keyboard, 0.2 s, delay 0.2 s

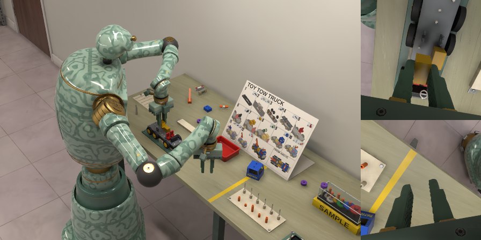R 103 1256 1406, 1 100 0, -100 1 4, 24. L -92 1298 1789, 0 100 1, 78 -1 63, 19. Base. Camera 1410, 0 58 81, 100 0 0

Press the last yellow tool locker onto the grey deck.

L> f1 s1 x19
